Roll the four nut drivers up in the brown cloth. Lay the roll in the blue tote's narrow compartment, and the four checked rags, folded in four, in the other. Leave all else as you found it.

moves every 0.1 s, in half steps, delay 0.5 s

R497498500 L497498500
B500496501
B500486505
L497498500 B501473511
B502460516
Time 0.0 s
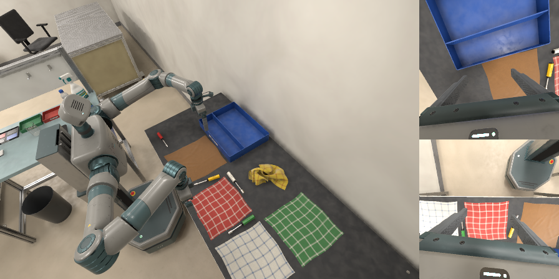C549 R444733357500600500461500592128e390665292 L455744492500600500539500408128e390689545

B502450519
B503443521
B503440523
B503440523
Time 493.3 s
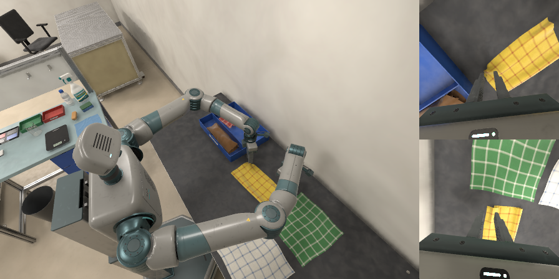C549 R563764386494600496418493443030e523686316 L524771434498600491517492402030e453684480

hold
hold
L486502494503492497503
L472506491504482496506
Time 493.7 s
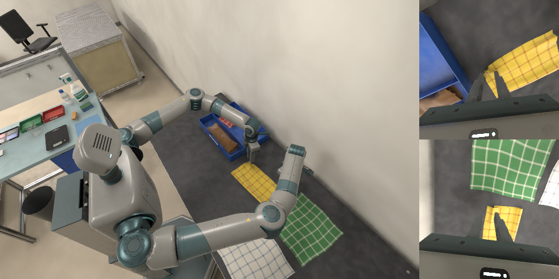C549 R563764386494600496418493443030e523686316 L525770434498600493527494404030e454683479

L458514485506472494500
L452520482504470496500e487504513
L452526480504470499500
L456528478501474499500
L461528480500476500500
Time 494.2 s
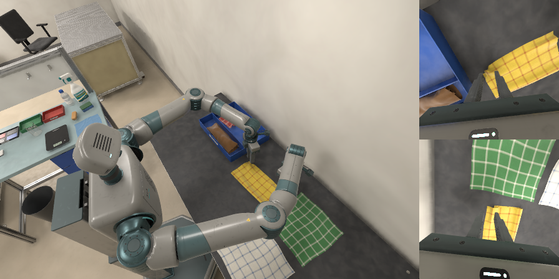C549 R563764386494600496418493443030e523686316 L523771434499600495531495405036e453683480

L465528481499480501503
L473526484499484501500
L480526488
L487524493500496500500
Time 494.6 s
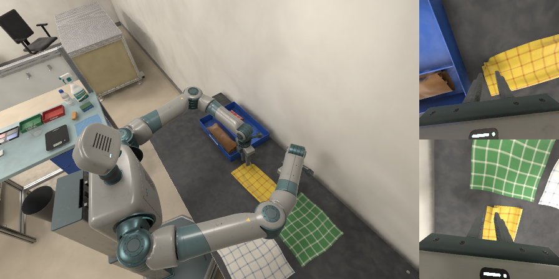C549 R563764386494600496418493443030e523686316 L516775430502600497547497412036e450684483

L493522496500498500500
L499518499
L499514499
L499508499
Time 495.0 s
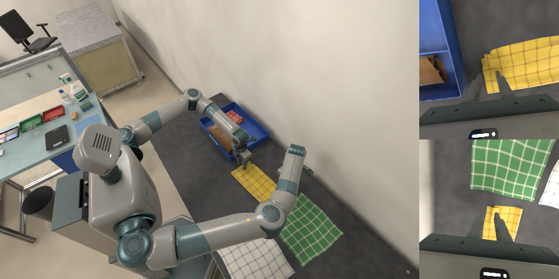C549 R563764386494600496418493443030e523686316 L511780428502600497556496417039e449687484

hold
hold
hold
L499500499
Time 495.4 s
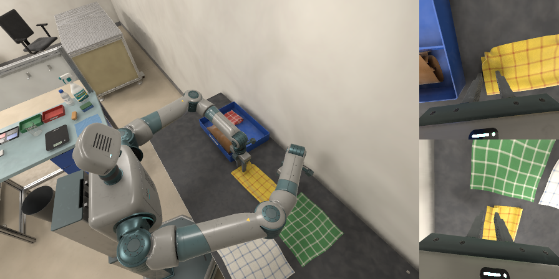C549 R563764386494600496418493443030e523686316 L510784428502600497557496418039e448689483

L499502499
L499506499
L497508497
hold
L497506497
hold
L497504497
hold
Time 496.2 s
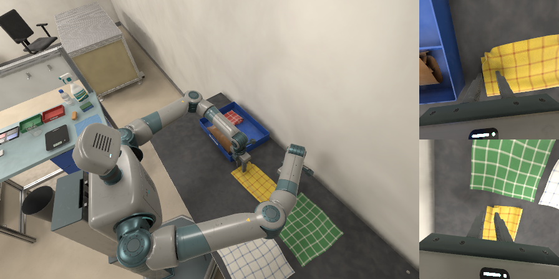C549 R563764386494600496418493443030e523686316 L510785428502600497557496418039e448690483

hold
L497504497500500500495
L499504496
L500504494500500500492
L500504494
L500506494500500500495
L501504493
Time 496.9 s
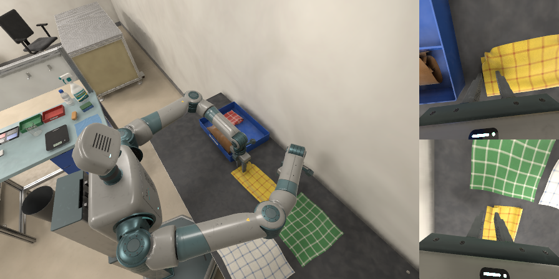C549 R563764386494600496418493443030e523686316 L510785428502600497557496418039e448690483

L503504492500500500495
L503504492
L502504490500500500495
L503504489
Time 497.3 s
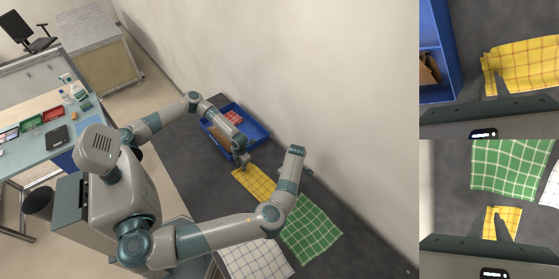C549 R563764386494600496418493443030e523686316 L511785427502600497557496418025e449690483

L502504490499500499496
L504504490
L503504492499500499496
L503504489
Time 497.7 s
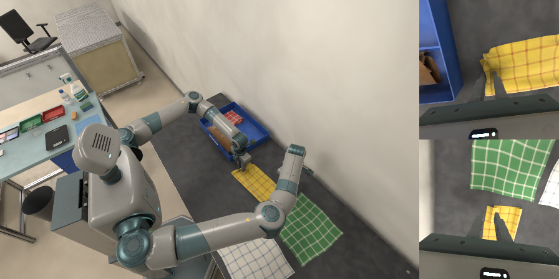C549 R563764386495600496418493443030e523686316 L511784426502600497557496418017e449690482

L503504489497500500496
hold
L503504492497500500495
L503504492499500499495
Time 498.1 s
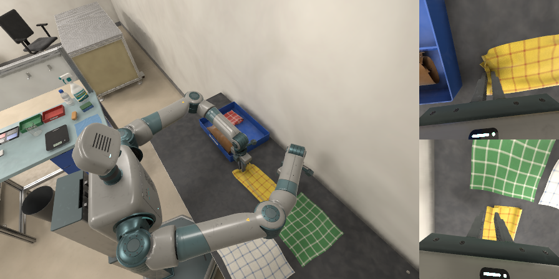C549 R563764386494600496418493443030e523686316 L512784425503600496557495418011e450690482

L503504492
hold
hold
L500504497499500499490
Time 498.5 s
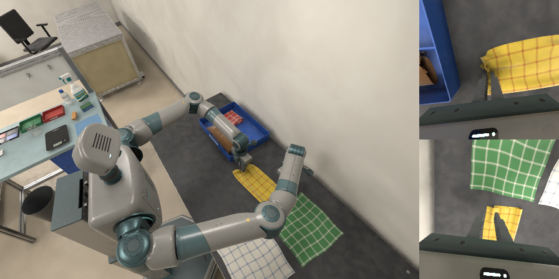C549 R563764386494600496418493443030e523686316 L512784424503600495557494418004e450691481

hold
L500504497
hold
hold
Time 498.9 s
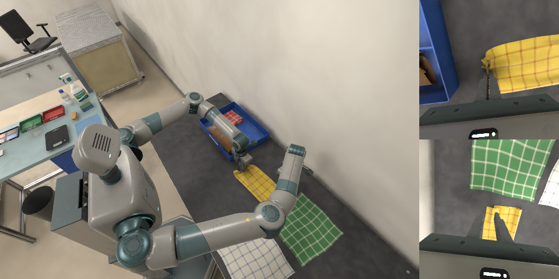C549 R563764386495600496418493443030e523686316 L513784424503600495557494418004e450691481

hold
hold
L503500494
L504494490501500501500
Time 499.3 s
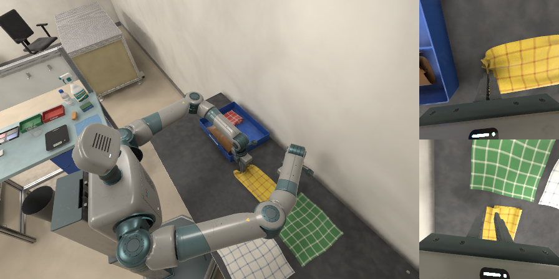C549 R563764386494600496418493443030e523686316 L513784424504600495557494418003e450691481

L507488485
L510478482504502501500
L510470482506502503500
R497496497 L510462479506500503500
L510452479506500503500
L512442478506500503500
L512434478
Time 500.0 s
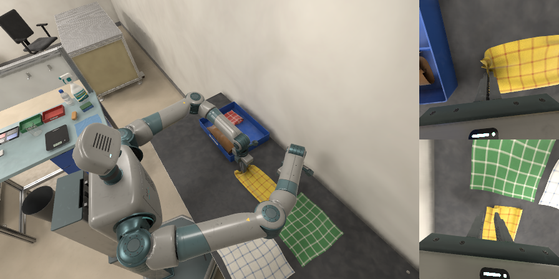C549 R563764386494600496418493443030e523686316 L514783422503600495557495418003e452690480

L512432478504500501500
L516424476e526458475
L519418471501502501500e527452473
Re498498510 L523410469e526448469
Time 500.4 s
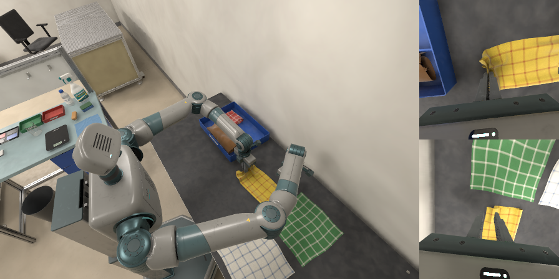C549 R563764386494600496418493443030e523686315 L516776419501600499557498418003e456686477

L522408471
L520404475500502500500
L514404483
L513398493
